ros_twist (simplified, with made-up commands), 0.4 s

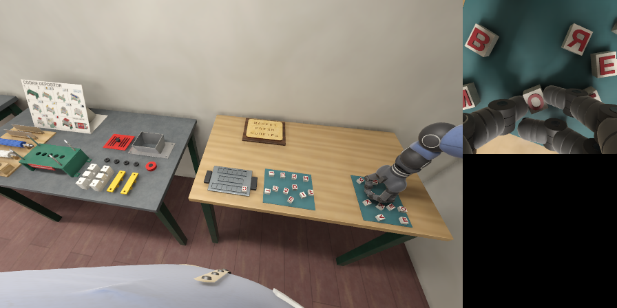R 717 -434 27, -1 -1 -100, -85 -52 1, 2, tips 0 -24 177, 15 12 177, -15 -11 160. Base. Camera 129 18 792, 60 22 -77, 34 -94 -1

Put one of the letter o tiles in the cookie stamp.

twist: {linear: {x: -0.005, y: 0.015, z: 0.064}, angular: {x: 0.00, y: 0.00, z: 0.02}}
gripper: {position: 0.000}
thumb: {thumb_x: 0.000, thumb_y: 0.000, thumb_z: 0.000}
index: {index_x: 0.000, index_y: -0.005, index_z: -0.003}
middle: {middle_x: 0.000, middle_y: 0.000, middle_z: 0.000}
cmd_vel: {linear: {x: 0.000, y: 0.000}, angular: {z: 0.000}}
